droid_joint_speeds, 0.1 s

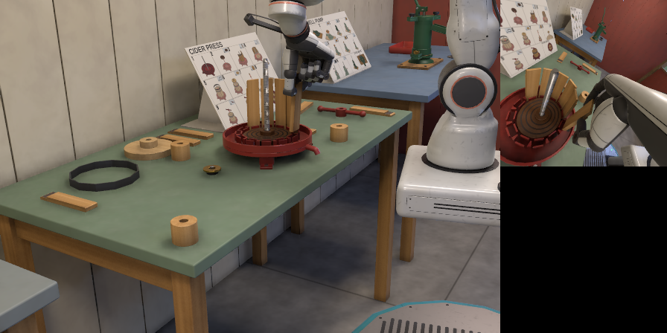R joints -4 -1 121 -67 87 103, 480 -124 942, 11 -7 -99, -25 -97 4, 17, tips 24 40 154, 24 92 156, 9 64 90, -14 60 80, -31 59 73. Torso joints 420. Base. Camera 92 1375 1302, 32 -88 -34, -95 -32 -3

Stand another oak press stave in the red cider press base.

[-0.03, 0.02, 0.10, -0.05, -0.14, 0.22, 0.99, 0.000, 0.000, 0.000, 0.000, 0.000, 0.000, 0.000, 0.000, 0.000, 0.000, 0.000, 0.000, 0.000, 0.000, 0.000, 0.000, 0.000, 0.000, 0.00]
